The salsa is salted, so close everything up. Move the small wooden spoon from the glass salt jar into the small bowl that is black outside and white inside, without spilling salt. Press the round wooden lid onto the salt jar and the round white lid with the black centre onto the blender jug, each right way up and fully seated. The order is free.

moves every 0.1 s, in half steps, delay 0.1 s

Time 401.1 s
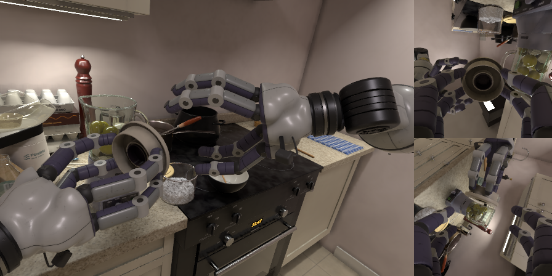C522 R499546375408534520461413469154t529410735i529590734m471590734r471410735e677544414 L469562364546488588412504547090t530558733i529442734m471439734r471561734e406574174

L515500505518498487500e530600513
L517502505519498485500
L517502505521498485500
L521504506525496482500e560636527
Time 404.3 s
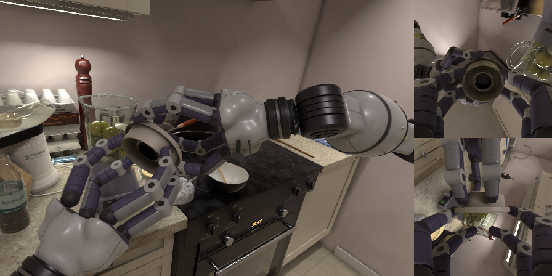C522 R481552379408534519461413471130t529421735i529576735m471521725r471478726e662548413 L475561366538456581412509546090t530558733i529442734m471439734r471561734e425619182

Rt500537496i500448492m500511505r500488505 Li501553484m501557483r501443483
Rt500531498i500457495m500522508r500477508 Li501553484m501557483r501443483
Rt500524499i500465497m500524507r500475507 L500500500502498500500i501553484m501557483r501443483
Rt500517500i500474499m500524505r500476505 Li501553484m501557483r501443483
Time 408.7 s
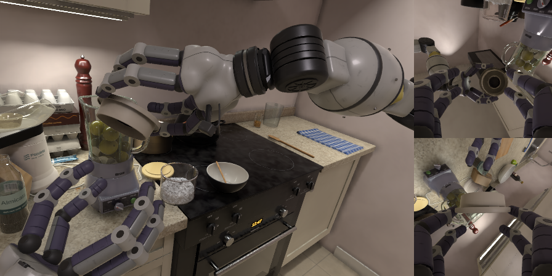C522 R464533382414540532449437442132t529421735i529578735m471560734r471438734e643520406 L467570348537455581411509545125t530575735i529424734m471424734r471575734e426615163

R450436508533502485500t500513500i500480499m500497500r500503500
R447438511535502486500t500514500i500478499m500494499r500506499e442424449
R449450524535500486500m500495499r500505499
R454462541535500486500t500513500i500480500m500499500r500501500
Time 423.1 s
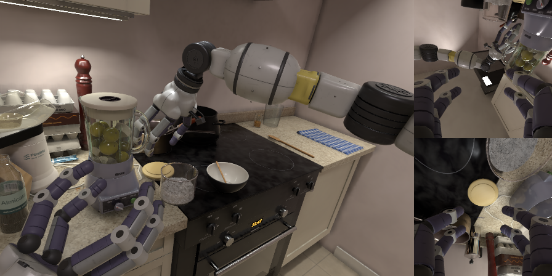C522 R466588452464591521450500413102t529437734i529564735m471563735r471436735e604525388 L467571348537455581411509545125t530575735i529424734m471424734r471575734e425614163

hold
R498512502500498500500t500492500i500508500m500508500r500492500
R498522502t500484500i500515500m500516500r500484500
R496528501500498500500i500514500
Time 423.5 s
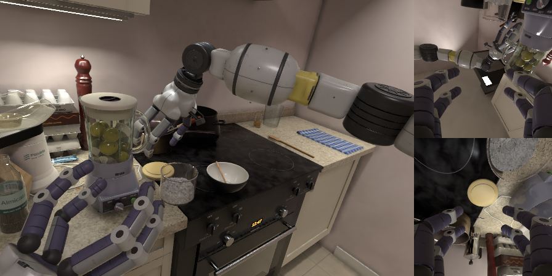C522 R466590452464591521451500413117t529428735i529571735m471571735r471429735e604526388 L467570348537455581411509545125t530575735i529424734m471424734r471575734e425614163

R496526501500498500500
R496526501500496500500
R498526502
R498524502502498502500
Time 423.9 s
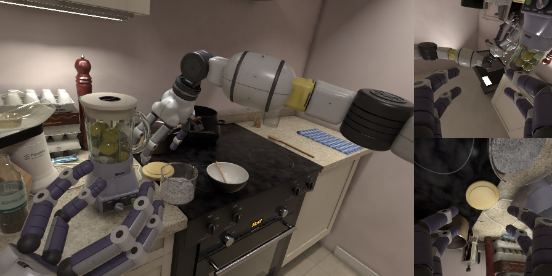C522 R465595452463591520453500412133t529421734i529579735m471579735r471421735e603529388 L467570348537455581411509545125t530575735i529424734m471424734r471575734e425614163

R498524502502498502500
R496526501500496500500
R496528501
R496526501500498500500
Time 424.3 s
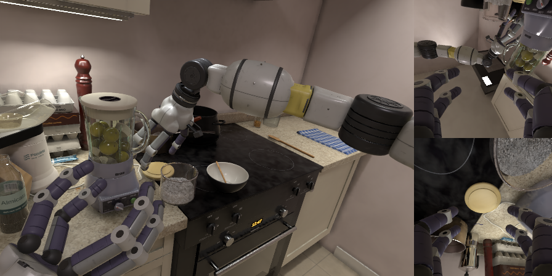C522 R465600453463591519454500411133t529421734i529579735m471579735r471421735e604532388 L467570348537455581411509545125t530575735i529424734m471424734r471575734e425614163

R498526502
R500530502500498500500
R500532500e506508503
R500530500e510508504
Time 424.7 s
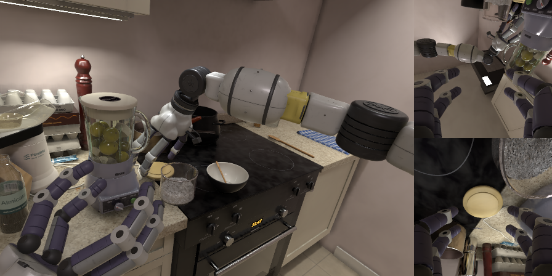C522 R464607453463591518456500410133t529421734i529579735m471579735r471421735e603536388 L467570348537455581411509545125t530575735i529424734m471424734r471575734e425614163

R500526500
R500526500
R500524500
R500518500
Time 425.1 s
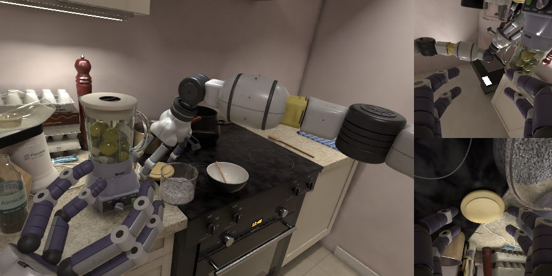C522 R464611453462591518456499410133t529421734i529579734m471579735r471421735e603538389 L467570348537455581411509545125t530575735i529424734m471424734r471575734e425614163

Rt500508500i500493500m500494500r500505500
Rt500515500i500487500m500488500r500511500
R500516500m500488500r500511500
R500516502502500500500t501509500i500487501m500495500r500511500
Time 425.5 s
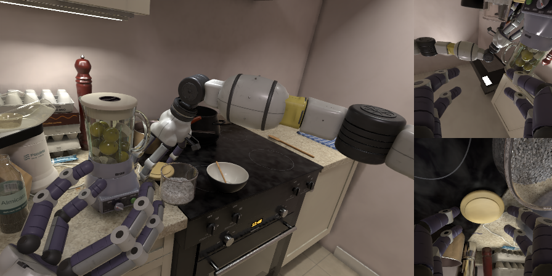C522 R464611452462591518455499410122t529428734i529576734m471571735r471428735e603538388 L467570348537455581411509545125t530575735i529424734m471424734r471575734e425614163

Rt501496500i500489501m500495500r500505500
Ri500494501m500496500r500504500
Ri500494501
hold
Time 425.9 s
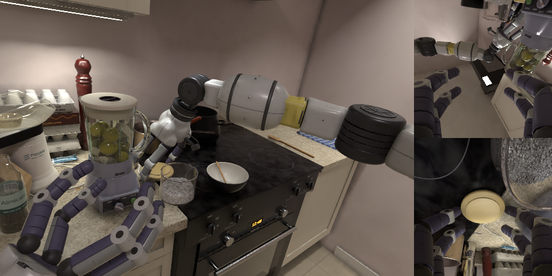C522 R464611452462591518456499410117t529429734i529572734m471565735r471435735e603538388 L467570348537455581411509545125t530575735i529424734m471424734r471575734e425614163

hold
hold
Rt500501501i500498501m500499500r500501500
Rt500505500i500494500m500494499r500506499
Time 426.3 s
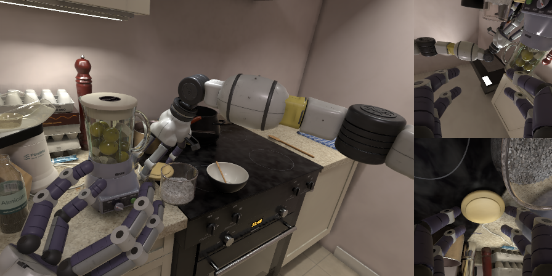C522 R464611452462591518456499410118t529429734i529572734m471564735r471436735e603538388 L467570348537455581411509545125t530575735i529424734m471424734r471575734e425614163

Rt500509500i500487500m500488499r500512499
Rt500513499i500479499m500483498r500517498
Rt500514500i500478499
Rt500513499m500490499r500510499
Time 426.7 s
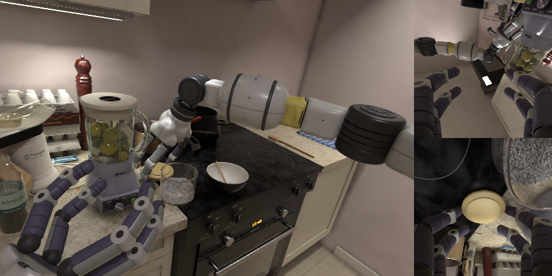C522 R464611452462591518455499410110t529434734i529570734m471550733r471450733e603538388 L467570348537455581411509545125t530575735i529424734m471424734r471575734e425614163

Rt501512499i500482499m500496500r500504500
Rt501509500i500484500m500501501r500499501
Rt501507500i500486500m500505501r500495501
Rt500506500i500488500m500506501r500494501
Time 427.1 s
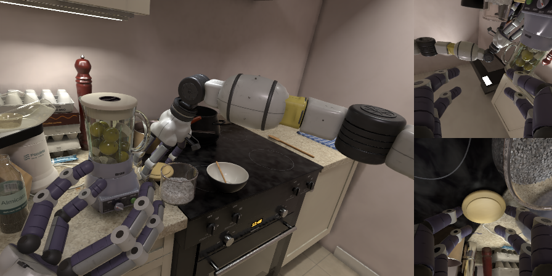C522 R464611452462591518456499410110t529435734i529570734m471546733r471455733e603538388 L467570348537455581411509545125t530575735i529424734m471424734r471575734e425614163

R502518502t500505500i500489500m500505501r500495501
Ri500490500m500504500r500496500
Rt500504500m500503500r500497500
R500516502i500491500
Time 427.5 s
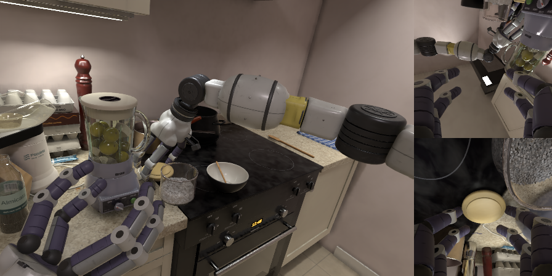C522 R464611452462591518455499411110t529435734i529570734m471552734r471449734e603538389 L467570348537455581411509545125t530575735i529424734m471424734r471575734e425614163

R500510502m500502500r500498500
R502502502
R502494502
R500484502
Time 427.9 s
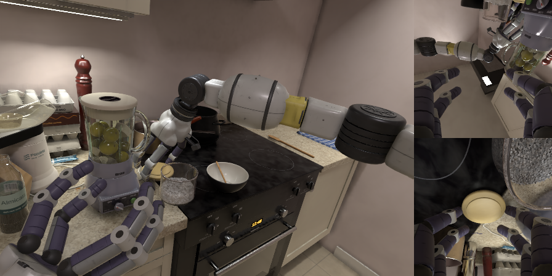C522 R464611452462591518455499411110t529434735i529570734m471554734r471447734e603538389 L467570348537455581411509545125t530575735i529424734m471424734r471575734e425614163

R498474500
R498470500
R500466500
R502466500
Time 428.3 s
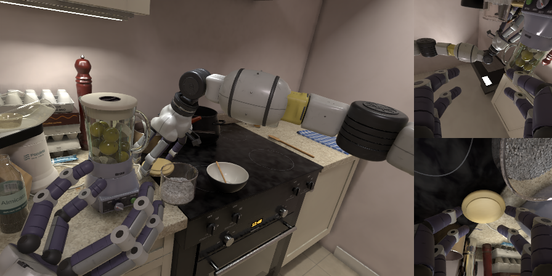C522 R464606453462591519456500410110t529434735i529570734m471554734r471447734e603536389 L467570348537455581411509545125t530575735i529424734m471424734r471575734e425614163

R502476500
hold
R498502500
hold
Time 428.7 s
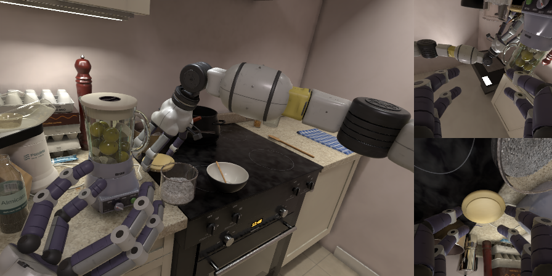C522 R464602453462591519456500410110t529434735i529570734m471554734r471447734e603534388 L467570348537455581411509545125t530575735i529424734m471424734r471575734e425614163

R500494500
R500466500
R500438500e496462489
R507424495
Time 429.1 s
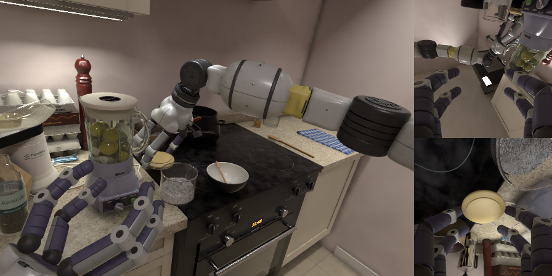C522 R464598453462590519456500410110t529434735i529570734m471554734r471447734e603533388 L467571349537455581411509545125t530575735i529424734m471424734r471575734e425614163

R516430491500498498500
R538450480500494500500
R562466468498490500500
R582474457498486500500e615478563
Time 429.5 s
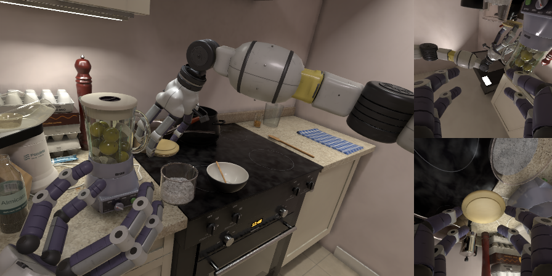C522 R469585449462590519458501409110t529434735i529570734m471554734r471447734e608524390 L466571348537455581411509545125t530575735i529424734m471424734r471576734e425614163

R586476450496482499500e619480553
R572484435494480499500e598488541
R551490426494480497500e563498525
R519496414494478497500e529500511
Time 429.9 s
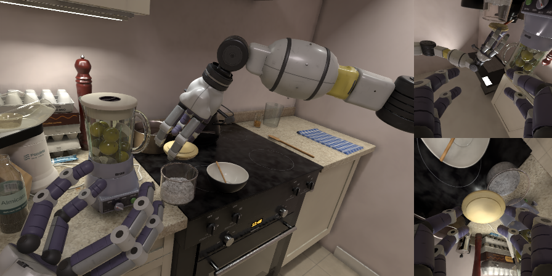C522 R485580437459590516468502405110t529434735i529570734m471554734r471447734e633520403 L467570348537456581411509545125t530575735i529424734m471424734r471575734e425614162

R494504408494478497500e504500501
R488518429495482495500
R493532460
R498528487
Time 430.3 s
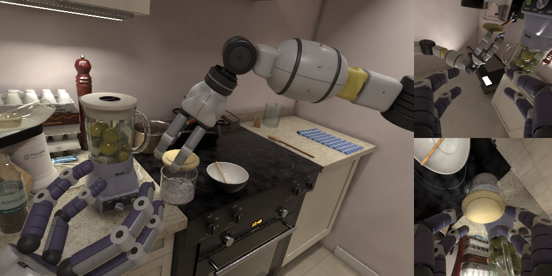C522 R485582421458590510481502402110t529434735i529570734m471554734r471447734e637520404 L467570348537455581411509545125t530575735i529424734m471424734r471575734e425614163

R500512498496498499500
hold
hold
hold
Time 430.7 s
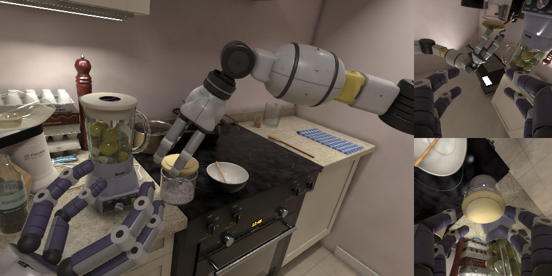C522 R485584420459591508482500402110t529434735i529570734m471554734r471447734e637522404 L467570348537455581411509545125t530575735i529424734m471424734r471575734e425614163

hold
R502508500
R502518502
R502522502
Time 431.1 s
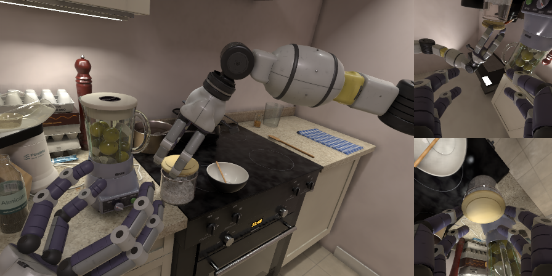C522 R485586420459591508482500402110t529434735i529570734m471554734r471447734e637522404 L467570348537455581411509545125t530575735i529424734m471424734r471575734e425614163

R500518500
R500512500
R500510500
R500508500
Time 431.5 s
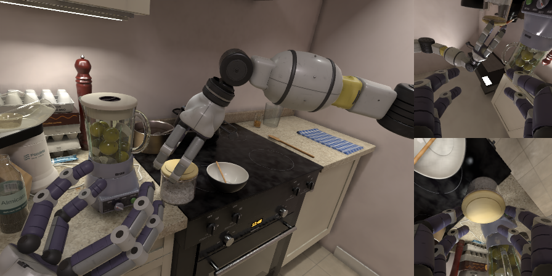C522 R485589420459591508482500402110t529434735i529570734m471554734r471447734e637524405 L467570348537455581411509545125t530575735i529424734m471424734r471575734e425614163

Rt500503500i500494500
Rt500501500i500498500
R500504500t500499500i500501500m500501500r500499500
Rt500497500i500503500m500504500r500496500
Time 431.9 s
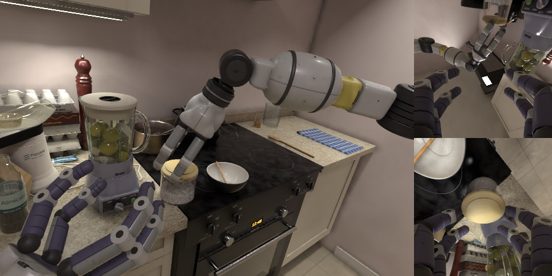C522 R485590420459591508482500402112t529433735i529571734m471554734r471446734e637525405 L467570348537455581411509545125t530575735i529424734m471424734r471575734e425614163

R500502500500498502500t500495500i500505500m500506500r500494500
Rt500487500i500514500m500521500r500479500
Rt500491500i500510501m500519501
R500500500t500497500i500502500r500486500
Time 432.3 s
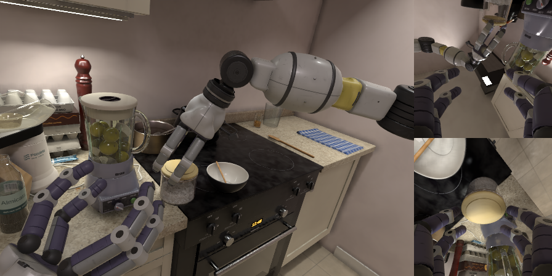C522 R485590420458591507483500402131t529423735i529580734m471567734r471433734e638525405 L467570348537455581411509545125t530575735i529424734m471424734r471575734e425614163

Ri500494500
hold
hold
hold
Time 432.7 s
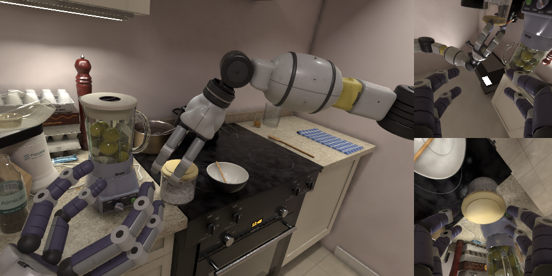C522 R485590420458591507483500402129t529423735i529577735m471575735r471425734e638525405 L467570348537455581411509545125t530575735i529424734m471424734r471575734e425614163

R500486500500502500500
R500470498
R498460498502500498500e491474492
R498462498e489474492
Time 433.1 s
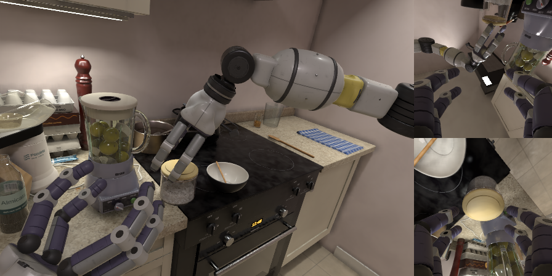C522 R486586420458590507482500402128t529423735i529577735m471576735r471425734e638524405 L467570348537455581411509545125t530575735i529424734m471424734r471575734e425615163

R498478500e495484495
hold
hold
Rt501506500i500494500m500495500r500507501
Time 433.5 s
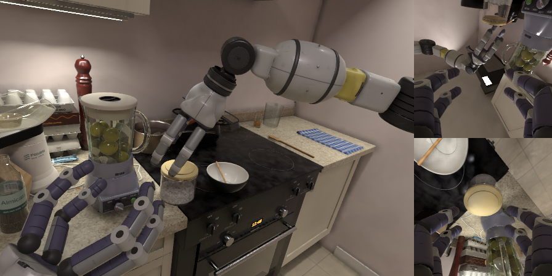C522 R485582420459591508482501402128t529423735i529577735m471576735r471425734e637520404 L467570348537455581411509545125t530575735i529424734m471424734r471575734e425614163

Rt501512500i500488500m500488500r500513501
R500500498500502500500t500511500i500488500r500512500
Rt500511500i500488500m500488500r500512500
Rt500511500i500488500m500488500r500512500
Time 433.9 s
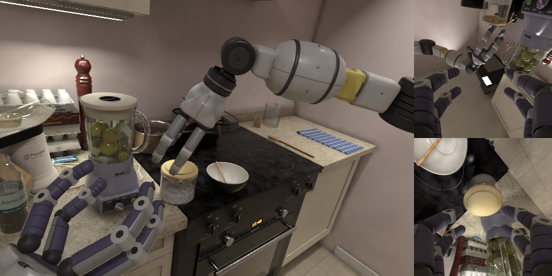C522 R485582420459591508481501402105t530435735i529565735m471565735r471436735e637520404 L467570348537455581411509545125t530575735i529424734m471424734r471575734e425614163

Rt500511500i500488500m500488500r500512500
Rt500505500i500496500m500496500r500501500
Rt500504499i500494499m500494499r500506499
Rt500505500i500495500m500495500r500504500
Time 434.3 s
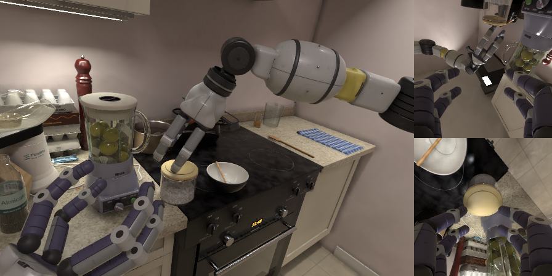C522 R485582420459591508481501402083t530446735i529554735m471554735r471446735e637520404 L467570348537455581411509545125t530575735i529424734m471424734r471575734e425614163

Rt500503499i500495499m500495499r500506499
Rt500508499i500489498m500489498r500511498
Rt500502500i500497500m500497500r500503500
Ri500501501m500502501r500498501
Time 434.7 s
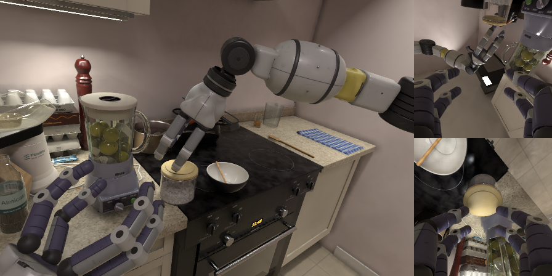C522 R485582420459591508481501402067t530453734i529545733m471545733r471456733e637520404 L467570348537455581411509545125t530575735i529424734m471424734r471575734e425614163

R498510502t500498501
R498520502
R498524502
R498524500i500501500
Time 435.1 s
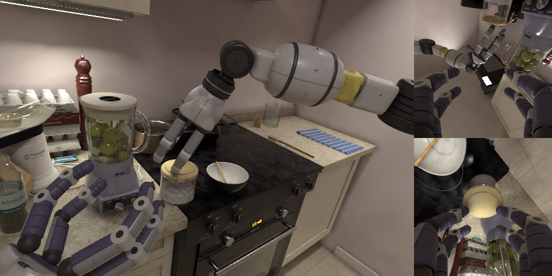C522 R485584420459591508481500402071t530451735i529548734m471548735r471452735e636521404 L467570348537455581411509545125t530575735i529424734m471424734r471575734e425614163

R498530502
R498538502
R498546502i500502502
R495552503
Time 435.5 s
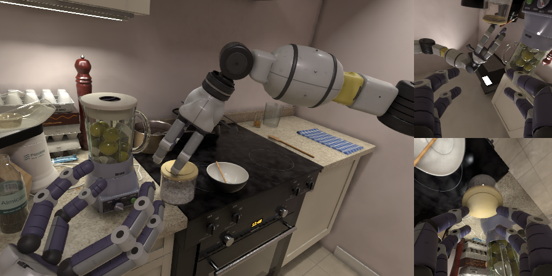C522 R485585420459591508481500402071t529451734i529548733m471549735r471452735e636523404 L467570348537455581411509545125t530575735i529424734m471424734r471575734e425614163

R497552504
R497552504i500503503
Ri500503504
hold
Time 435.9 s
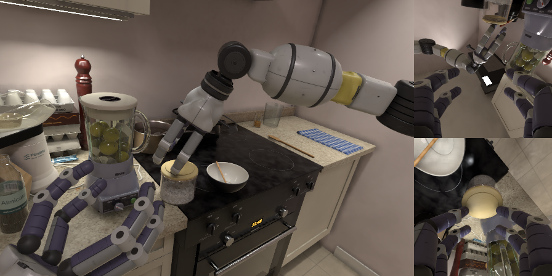C522 R485585420460591508481500402072t529450734i529547733m471549735r471452735e635523404 L467570348537455581411509545125t530575735i529424734m471424734r471575734e426614163

hold
R500514502t501489501i500517504m500512500r500488500e515500505
R505476497t501474500i500534503m500524500r500476500e518478501
R515436484t501472500i500538501r500478500e524468502
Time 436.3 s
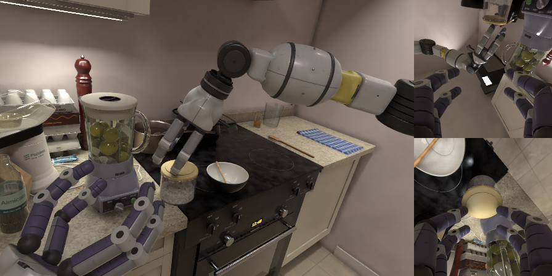C522 R485585420461592507481499402086t530444735i529556736m471555735r471446735e634522404 L467571349537455581411509545125t530575735i529424734m471424734r471575734e425615163

R530402469t500487499i500516498e532454502
R552412460t499500500i500498498e552452505
R570440461i500492499e567462510
R581452463i500494499e575472511
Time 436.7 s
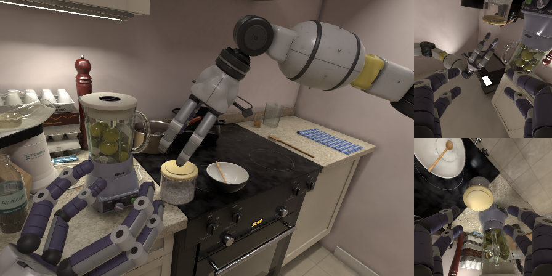C522 R493568413458590510481502402126t529425735i529577735m471572735r471428735e642513404 L467570348537455581411509545125t530575735i529424734m471424734r471575734e425614163

R590450461t500501500i500497500e581474510
R590452459e578476507
R584458462e568480504
R553474477
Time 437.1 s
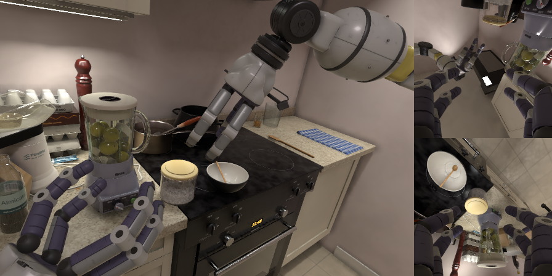C522 R514556404457590510481502402121t529427735i529573735m471572735r471428735e664506407 L467570348537456581411509545125t530575735i529424734m471424734r471575734e425614162

hold
R498504500
hold
hold
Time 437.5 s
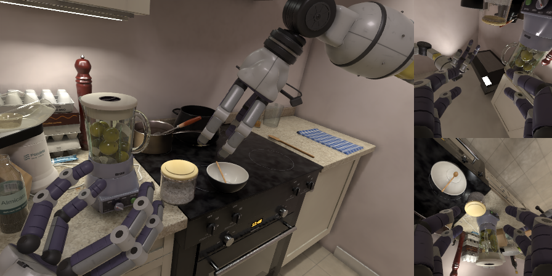C522 R516555403458590509481501402121t529427735i529573735m471572735r471428735e666506407 L467571348537455581411509545125t530575735i529424734m471424734r471575734e425614163

hold
hold
hold
hold
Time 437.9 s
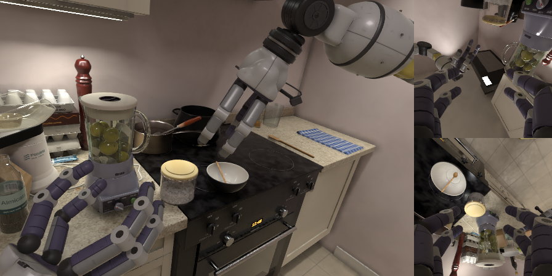C522 R516555403459591508481501402121t529427735i529573735m471572735r471428735e665506407 L467570348537455581411509545125t530575735i529424734m471424734r471575734e425615163

hold
hold
hold
hold
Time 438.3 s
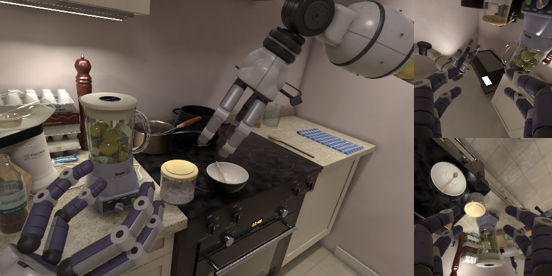C522 R516555402459591508481501402121t529427735i529573735m471572735r471428735e665506407 L467570348537455581411509545125t530575735i529424734m471424734r471575734e425615163

hold
hold
hold
hold
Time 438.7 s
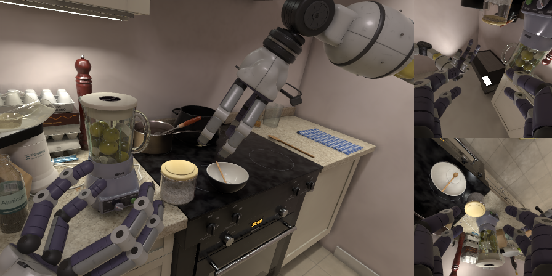C522 R516555403459591508481501402121t529427735i529573735m471572735r471428735e665506407 L467570348537455581411509545125t530575735i529424734m471424734r471575734e425615163

hold
hold
hold
hold
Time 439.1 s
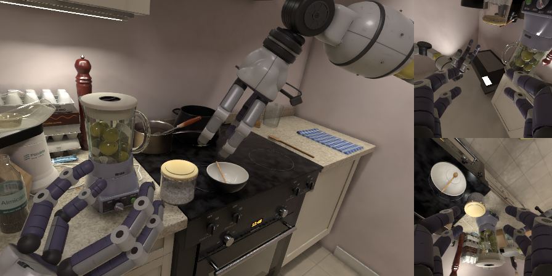C522 R516555403459591508481501402121t529427735i529573735m471572735r471428735e665506407 L467570348537455581411509545125t530575735i529424734m471424734r471575734e425615163

done
